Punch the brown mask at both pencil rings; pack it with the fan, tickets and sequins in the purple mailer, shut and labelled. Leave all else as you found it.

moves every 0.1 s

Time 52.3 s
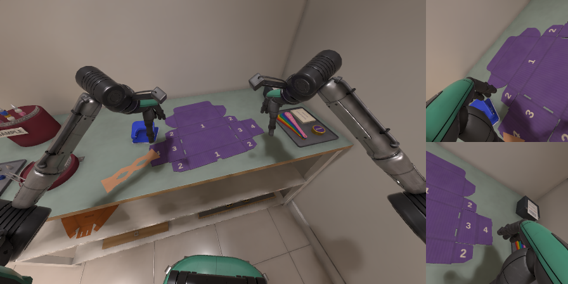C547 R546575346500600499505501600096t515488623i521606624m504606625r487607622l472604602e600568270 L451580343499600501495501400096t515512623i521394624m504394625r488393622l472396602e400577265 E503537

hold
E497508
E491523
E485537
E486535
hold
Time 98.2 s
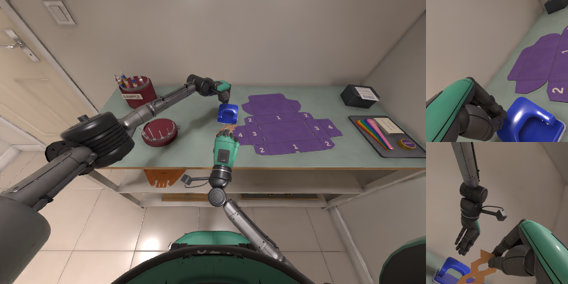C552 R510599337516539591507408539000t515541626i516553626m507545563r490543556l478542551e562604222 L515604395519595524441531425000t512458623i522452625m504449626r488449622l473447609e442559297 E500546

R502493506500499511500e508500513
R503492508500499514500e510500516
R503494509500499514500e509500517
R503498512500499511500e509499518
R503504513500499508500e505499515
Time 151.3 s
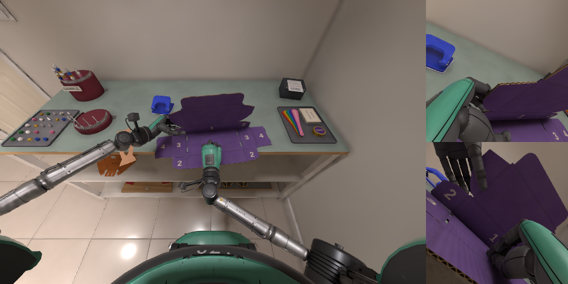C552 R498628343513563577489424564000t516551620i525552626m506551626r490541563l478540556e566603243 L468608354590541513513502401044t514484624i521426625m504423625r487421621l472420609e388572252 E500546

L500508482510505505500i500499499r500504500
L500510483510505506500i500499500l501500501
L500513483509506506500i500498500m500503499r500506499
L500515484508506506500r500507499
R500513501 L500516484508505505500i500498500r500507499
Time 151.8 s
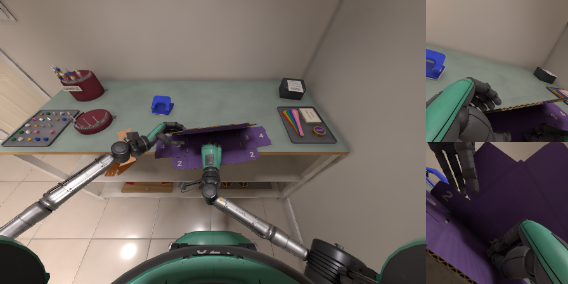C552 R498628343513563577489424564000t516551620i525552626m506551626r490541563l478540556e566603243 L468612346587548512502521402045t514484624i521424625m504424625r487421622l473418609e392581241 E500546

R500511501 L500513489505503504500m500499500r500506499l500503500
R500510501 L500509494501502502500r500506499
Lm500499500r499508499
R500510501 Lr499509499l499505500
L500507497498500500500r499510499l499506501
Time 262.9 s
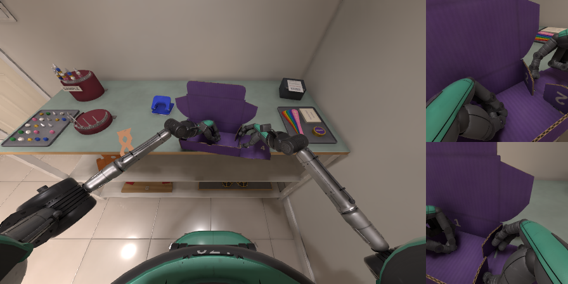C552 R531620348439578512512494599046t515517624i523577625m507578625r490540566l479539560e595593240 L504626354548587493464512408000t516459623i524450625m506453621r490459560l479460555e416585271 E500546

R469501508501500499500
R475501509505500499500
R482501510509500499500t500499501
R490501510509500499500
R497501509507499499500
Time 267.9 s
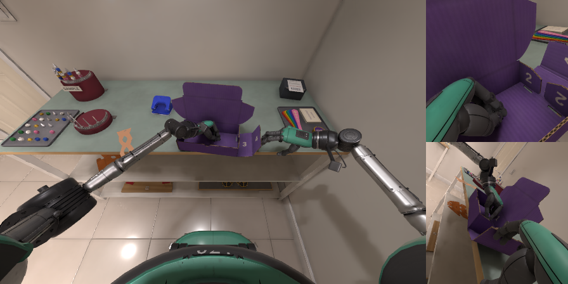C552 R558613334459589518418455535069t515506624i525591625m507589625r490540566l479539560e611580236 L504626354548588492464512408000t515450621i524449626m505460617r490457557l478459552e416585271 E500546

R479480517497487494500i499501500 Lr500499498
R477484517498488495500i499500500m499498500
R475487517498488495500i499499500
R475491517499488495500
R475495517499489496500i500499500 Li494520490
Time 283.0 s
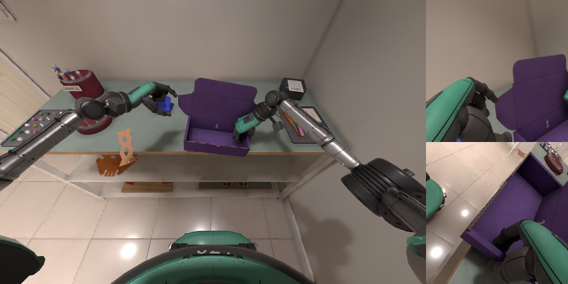C552 R535623349513599501401513497008t515539624i523562624m506561624r490544555l477542551e590575279 L463578354559574531475554419032t515483624i515417626m506457575r490460566l479461560e385567249 E500546

L500490502518490496500t500490500i500511500
L497494499517489496500t500499500i500512500
L493498497517487497500t500499500i500505500
L487503495516484499500t500501500i500502500
L481508493515482500500t500495499i500505499m500500499l500500499
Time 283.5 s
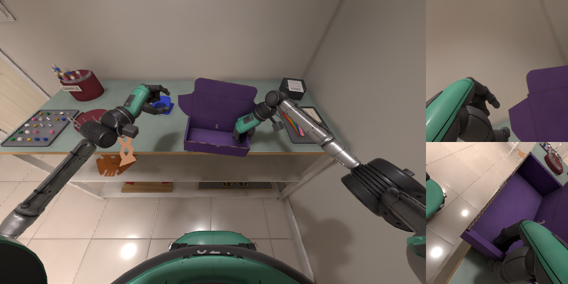C552 R535623349513599501401513497008t515539624i523562624m506561624r490544555l477542551e590575279 L458576354551557565495577436021t515478624i515428626m506457575r490460566l479461560e394583236 E500546

R501501500 L476514490513480501500t500499500i500503500l500500501
L473519487512479503500t500498500i500503500l500500501
L470524483511478504500t500494499i500506499m500500499r500500498l500500499
L467529480509476505500t500499500i499500500m500500501r499500500l500500499
L465534475508475506500t500501500r500500501
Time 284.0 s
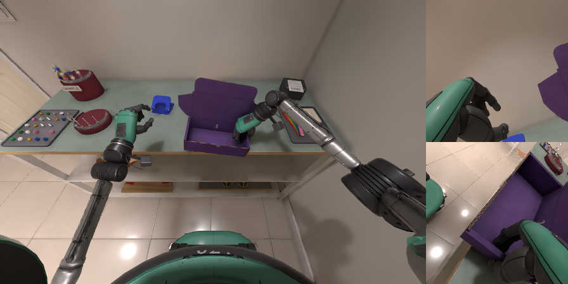C552 R535623349513599501401513497008t515539624i523562624m506561624r490544555l477542551e590575279 L443585347522544587510588453013t515473624i515434625m506457573r490460565l479461559e425600212 E500546

L463537470506474507500r500500501l500500501
L462540465505473508500i500499500e563494468
Rt501509497i500496499m500496498 L461542461503473509500e551489475
L459543456502472510500e536487478
L462540455501473509500e521489483
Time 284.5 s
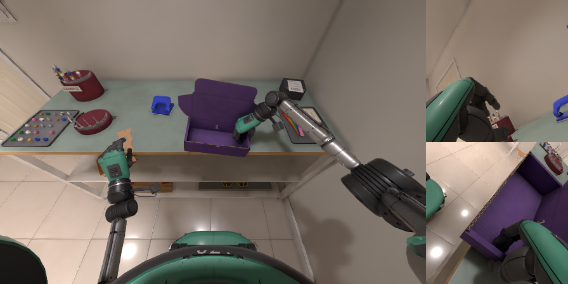C552 R535623349513599501401513497007t515539624i523562624m506561623r490544555l477542551e590575279 L419607325468535588515594468017t515475624i515431625m506457574r490460566l478461560e453597195 E500546

L476527470500482506500e509494490
L491511489499492502500e503499498
Le502500501
hold
hold
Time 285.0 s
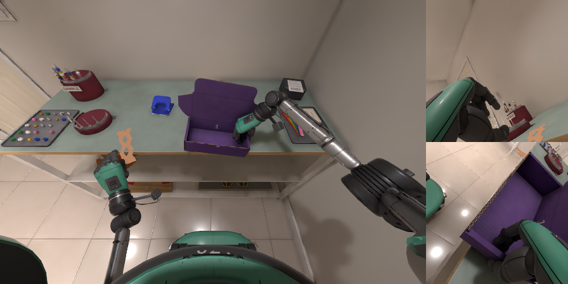C552 R535623349513599501401513497007t515539624i523562624m506561623r490543555l477542551e590575279 L414612320457534584516594470017t515475624i515431625m506457574r490460566l478461560e455595193 E500546

hold
L500500501
L500500502
hold
hold
hold
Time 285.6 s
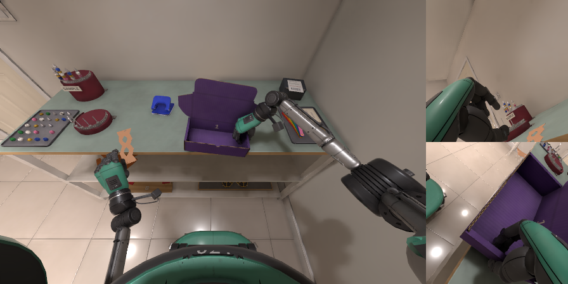C552 R535623349513599501401513497007t515539624i523562624m506561623r490543555l477542551e590575279 L414612320457534584516594470017t515475624i515431625m506457574r490460566l478461560e455595193 E500546

L499512502e488503503
L498524504e477506506
L497530505e472507509
L497530505e472506511
L497529505500501500500e472505513
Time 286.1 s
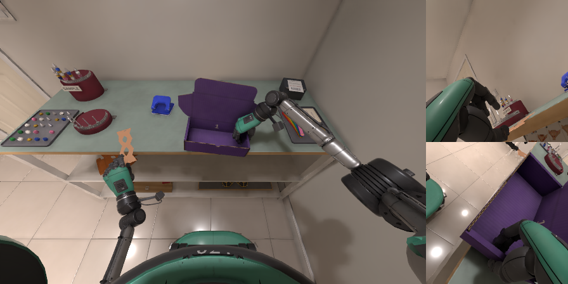C552 R535623349513599501401513497007t515539624i523562624m506561623r490543555l477542551e590575279 L413623322457534584516594470017t515475624i515431625m506457574r490460566l478461560e444597196 E500546

L497527505e474504514
L495518509e478504514
L493506514e481503514
L493500516e483502513
L493499515e485501512
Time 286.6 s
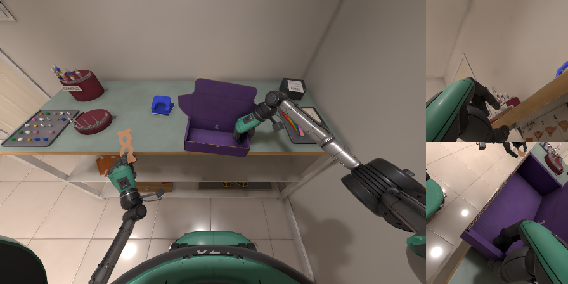C552 R535623349513599501401513497007t515539624i523562624m506561623r490543555l477542551e590575279 L410631328458534584516594470017t515475624i515431625m506457574r490460566l478461560e433599204 E500546

L496499509e491501508
Le497500502
L500500500
hold
L500500501t500498500i500503500
L498498504t500496500i500505500
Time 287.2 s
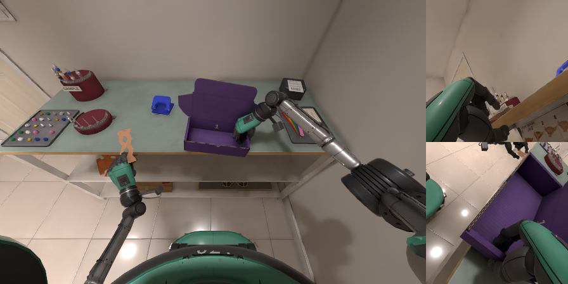C552 R535623349513599501401513497007t515539624i523562624m506561623r490543555l477542551e590575279 L409631330458534584516594470016t515475624i515431625m506457574r490460566l478461560e430600206 E500546

L496496508t500496500i500505500
Lt500496500i500506500
L499499502t500497500i501506500
Lt500497500i501506500
Lt500497500i501506500
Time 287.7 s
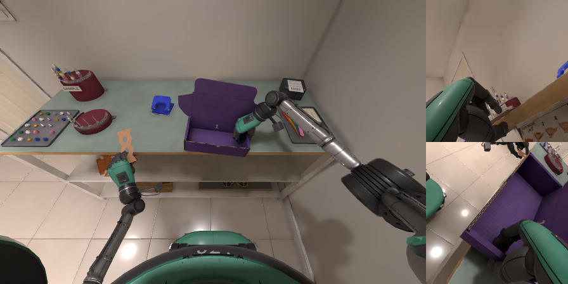C552 R535623349513599501401513497007t515539624i523562624m506561623r490543555l477542551e590575279 L408630332458534584516594470006t515470624i516440626m506457574r490460566l478461560e430600208 E500546

Lt499497500i500506500
Lt499496500i500506500
Lt500496500i501506499
Lt501496500
Lt500496500i501505498
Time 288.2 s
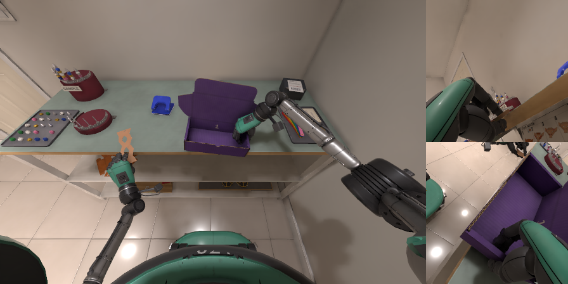C552 R535623349513599501401513497007t515539624i523562624m506561623r490543555l477542551e590575279 L408630332458534584516594470000t515464624i517448625m506457574r490460566l478461560e430600208 E500546

Lt500496500i500504499
Lt500495500
Lt500494500
Lt500493500i501505499
Lt500491499i500501500
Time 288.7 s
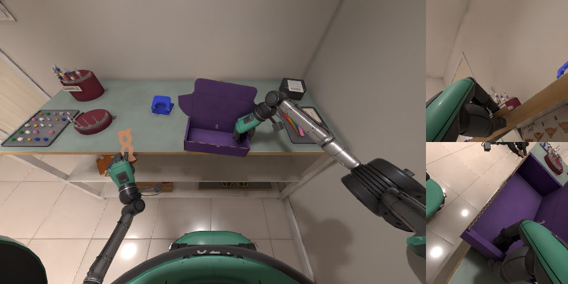C552 R535623349513599501401513497007t515539624i523562624m506561623r490543555l477542551e590575279 L408630332458534584516594470000t514462626i516447626m506457574r490460566l478461560e430600208 E500546

Lt501493499i501503499
Lt501489496i501510497m500500499r500500499l501500499
Lt502483494i503517494m500500497r500500497l501500497
Rt502509497 L500496501t503478491i504521491
R500501500500500499500 L500475501m500500497r500500497l501500497
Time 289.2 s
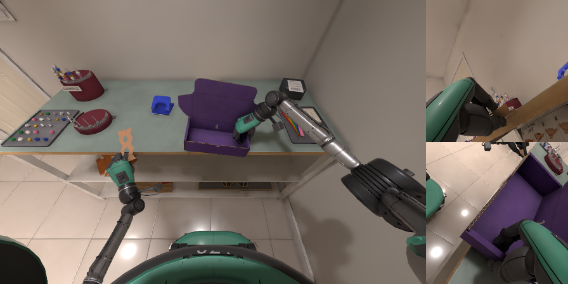C552 R535623349513599501401513497007t515539624i523562624m506561623r490543555l477542551e590575279 L408629332458534584516594470000t515461626i517447626m506457572r490460564l479461557e430600207 E500546

R499501500500500497500 L500452501500503500500m500500497r500500497l501500497
R499501500500500496500 L502440503500511500500m500500497r500500497
R499501500499500496500 L503439505500519500500m500500497r500500497l500500498e462481483
R498501500499500496500 L504442508500527500500m500500497r500500497l500500498
R498501500500500496500 L506447510501533500500m500500497l500500498
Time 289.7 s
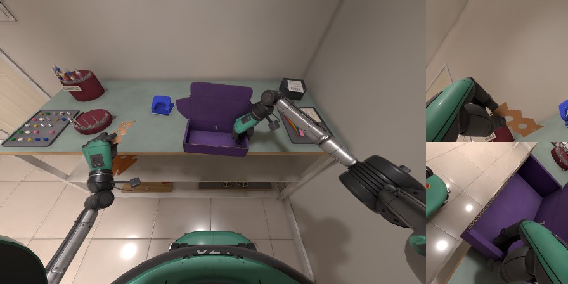C552 R535623349521598501402521496007t516539624i523562624m506560623r490543555l477542551e589574280 L410598335485534593505594466000t514460625i516447626m506457567r490460559l479461553e416592199 E500546

R498501500500500496500 L506456511501536499500m500500497r500499498l500499498e410440518
R498501500499500496500 L506465511500537499500m500500497e421433531
R498501500499500497500 L506473511500536499500m500499498l500499499e435429543
R499501500500500497500 L507478511500535499500m500499498r499499499l500499499e450429553
L506484510499530499500m500499499e468442553
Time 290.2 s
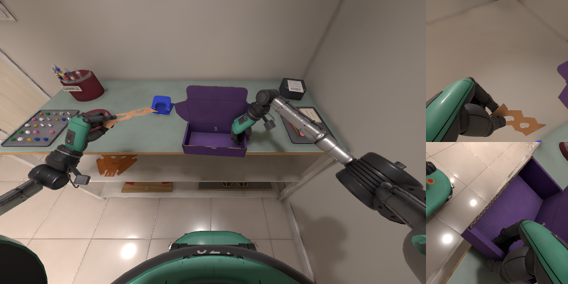C552 R534623349527596501404527496007t516539624i524562625m506560623r490543555l477542551e587573281 L415582340544534583485594470000t514460625i516447626m506456563r490459557l478459551e379558216 E500546

L505487508499525499500m500499499r500499499l500499499e484462544
L504489507500522499500t503479492r500498499e496489531
L504488507500522499500e503511523
R500501500 L506489508499524499500e509527522
L508490509499525499500e514535528
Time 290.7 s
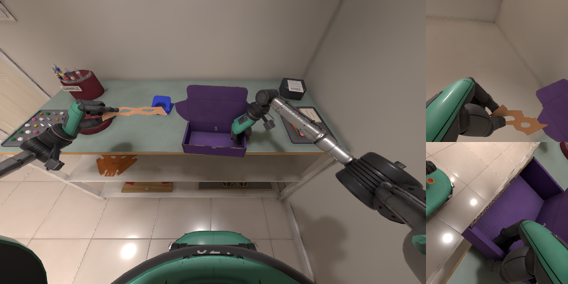C552 R534623349527596501404527496007t516539624i523562624m506560623r490543555l477542551e587573282 L419577343575534557475594477000t514460625i516447626m506455563r490457556l478458551e376554233 E500546

L515489510499528500500e520537539
L523489512499532500500e528534554
L537491513498534501500e533523563
L551493512497532503500
L559496509497525505500
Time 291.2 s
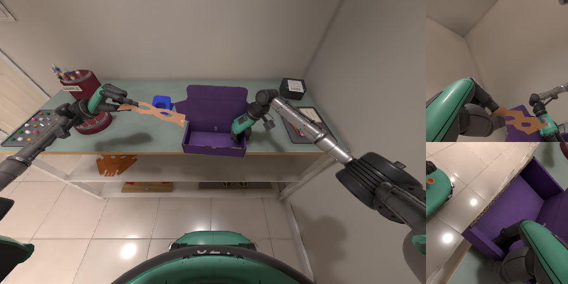C552 R534623349527596501404527496007t516539624i523562624m506560623r490543555l477542551e587573281 L438573346593537507464593491000t514460625i516447626m506455563r490457556l478458551e391568260 E500546

L561499506498517507500
L561504503498509508500
Rt500508497m499498499 L559506501498503509500
L542505500499500507500
L518501500
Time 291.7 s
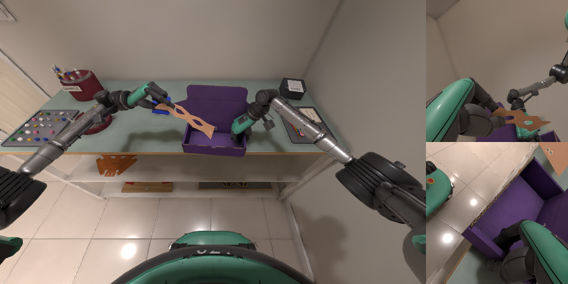C552 R534623349527596501404527496007t516539624i523562624m506560623r490543555l477542551e587573282 L465576347587549494451587493000t514460625i516447626m506455563r490457556l478458551e398569271 E500546

hold
L499500500
hold
hold
hold
Re494507498
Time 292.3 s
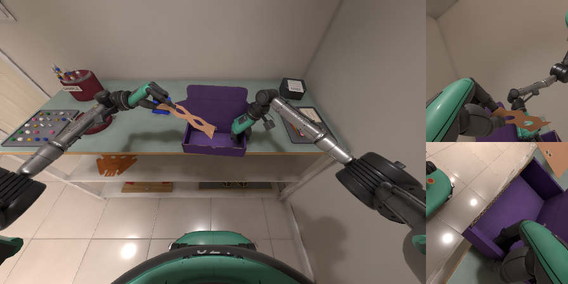C552 R534623349527596501404527496007t516539624i523562624m506560623r490543555l477542551e587573282 L465576347587549495451587493000t514460625i516447626m506455563r490457556l478458551e398570270 E500546

Re488514495
Re485516494
R501500500t499508498e485514495
Re490509497
hold
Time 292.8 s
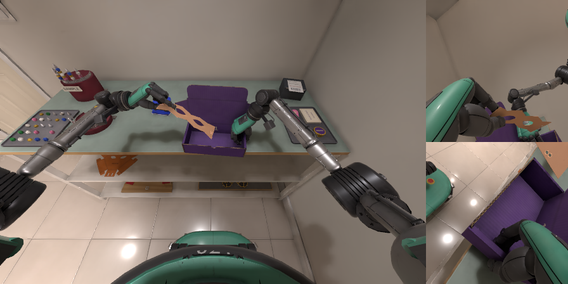C552 R534624349527596501404527496007t516539624i523562625m505560623r490543555l477542551e581580279 L465576347587549495451587493000t514460625i516447626m506455563r490457556l478458551e399570270 E500546

hold
L500499500
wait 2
R500501500 B504496500
B511489500
L502500501500500501500 B520481500
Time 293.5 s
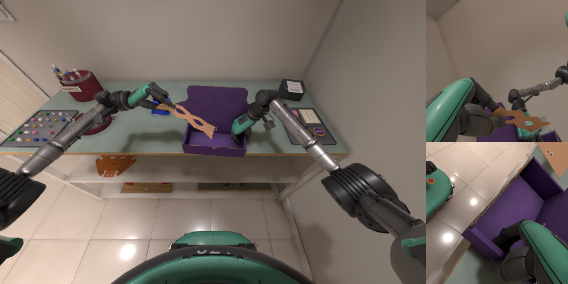C552 R535623350527596501404527496007t516539624i524562625m505560623r490543555l478542551e582580280 L465575348587548495451587493000t514460625i516447626m506455563r490457556l478458551e400570271 E500546

L504501503 B527475500
B532471500
Rt499509497i499495499m501498500 B533468500
B533469500
B530472500
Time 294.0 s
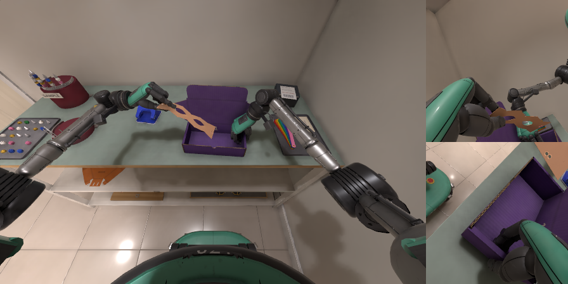C552 R534623349527596501404527496006t515539624i523561625m506560623r490543555l478542551e581580279 L465576347587549495451587493000t514460625i516447626m506455563r490457556l478458551e398569270 E500546

B524477500
B517484500
B508492500
hold
hold
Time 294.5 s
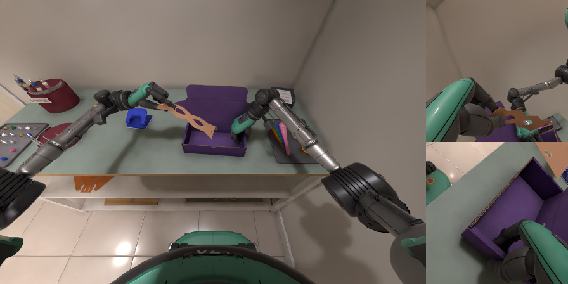C552 R534623349527596501404527496006t515539624i523561625m507560623r490543555l478542551e581580278 L465576347587549495450587493000t514460625i516447626m506455563r490457556l478458551e398569270 E500546

hold
hold
hold
hold
hold
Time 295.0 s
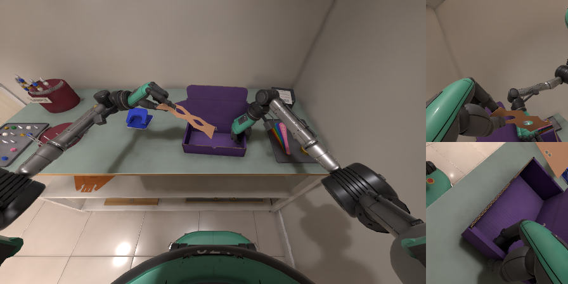C552 R534623349527596501404527496006t515539624i523561625m507560623r490543555l478542551e581580279 L465576347587549495451587493000t514460625i516447626m506455563r490457556l478458551e398569270 E500546

R500500500
R500500500500499500500 L501502500
R502500499500498500500 L504506500500499501500
R503500499500497500500 L507510499500498502500
R504500498500496500500 L508512498499497503500
R504500498500496500500 L508512498499497503500
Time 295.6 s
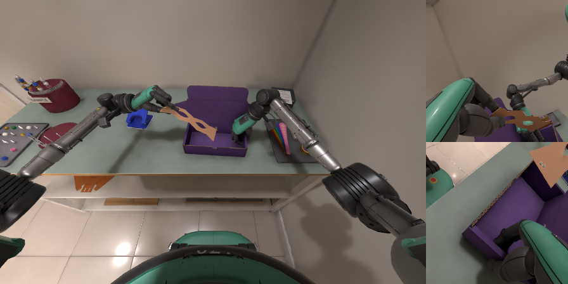C552 R535623349527596503404527492006t515539624i523562625m507560623r490543555l478542551e582580279 L468579347586551497449585491000t514460625i516447626m506455563r490457556l478458551e398570269 E500546

R504500498500496500500 L508512499500497502500
R504500499500496500500 L507510500500498502500
hold
L501501499
hold
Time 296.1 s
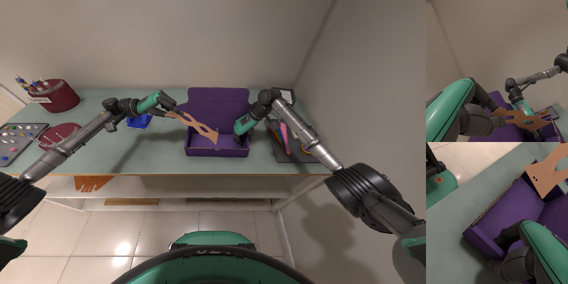C552 R536623349526596504404527488006t515539624i523562625m507560623r490543556l478542551e582580279 L470584347584554499446584489000t514460625i516447626m506455563r490457556l478458551e398571268 E500546

L500500500
hold
hold
R500499499
R500499498
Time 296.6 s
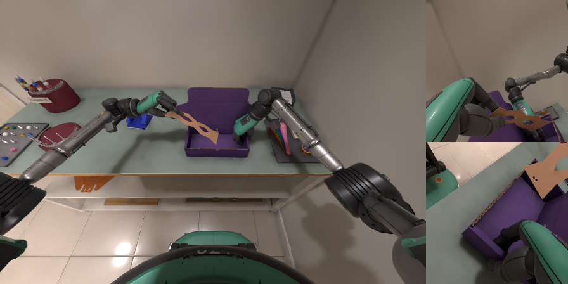C552 R536623349526596504404527488007t515539624i523562625m507560623r490543556l478542551e582580279 L470584347584554499446584489000t514460625i516447626m506455563r490457556l478458551e398572268 E500546

hold
hold
hold
Rt499507498i500496499
Rt500502500i500499500m500499500
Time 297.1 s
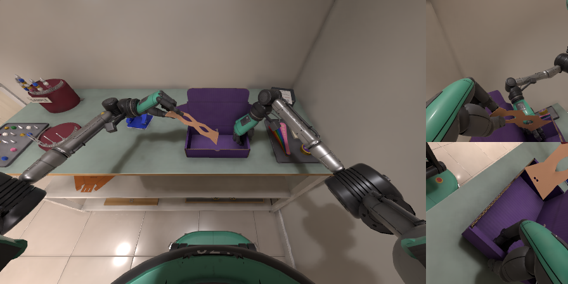C552 R536623348526596504404527488007t515539624i523562625m507560623r490543556l478542551e583580278 L470584347584554499446584489000t514460625i516447626m506455563r490457556l478458551e398572268 E500546

Rt500499500i500501500m500501500
Rt500499500i500501500m500502500
Rt500498500i500502500m500502500
Rt500498500i500503500m500503500
Rt500493499i500506500m500506500r500499501l500499501
Rt500486500i500511500m500512501r500499502l501498504
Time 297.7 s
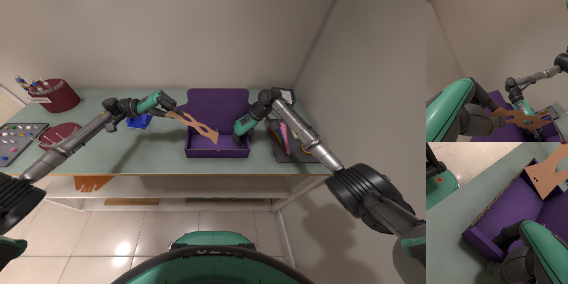C552 R536623348526596504404527488015t516535625i523566625m507564624r490543556l477542551e583580278 L470584347584554499446584489000t514460625i516447626m506455563r490457556l478458551e398572268 E500546

Rt500481500i500515500m500517501r500498506l501499503
Rt500480500i500518500m500519501r500499504l501499505
Rt500482500i500516500m500516501r500499508
Rm500509500r500499506l500500503
Ri501509500m500503500r500499506l500500502
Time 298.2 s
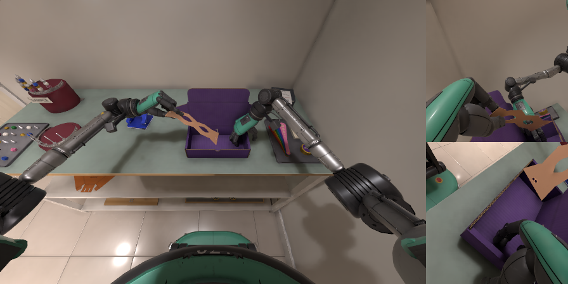C552 R536623348526596504404527488064t515508625i523586625m507588625r490541564l478540557e583580279 L470584347584554499446584489000t514460625i516447626m506455563r490457556l478458551e398572268 E500546

Ri501508500r500500504
Rr500500503
Ri500508499m500499500r500500502l501500501
Ri500508499
Ri501509499l501499501
Rr500499500
R500501500i501509499r500499499
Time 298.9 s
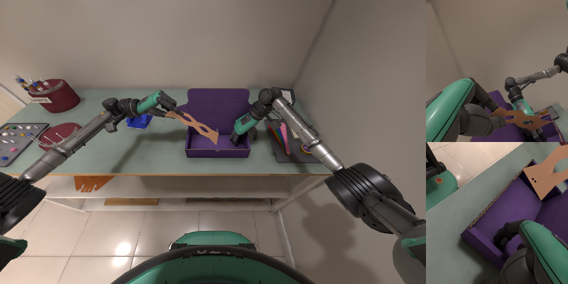C552 R536622348526596504404526488067t515506625i524588625m507588625r490540568l479539560e583580279 L470584347584554499446584489000t514460625i516447626m506455563r490457556l478458551e398572268 E500546

R500498500
R500488500r500500498
R500475500i500502500
R501457499500502501500i499494501
R503445498500505503500i499491501 L501501499
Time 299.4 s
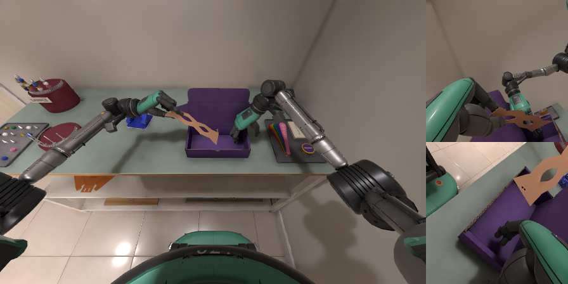C552 R536615348526596504404527488071t515506625i524596625m507588625r490540567l479539560e584577280 L470584347584554499447584489000t514460625i516447626m506455563r490457556l478458551e398572268 E500546

R510450493501517510500 L506510501500501502500
R518464487503530518500 L512521502499501504500
R526481484504538521500 L516525502499501505500
R531490484504542519500 L517525502499501505500
R536496488504544513500 L516525502499501506500
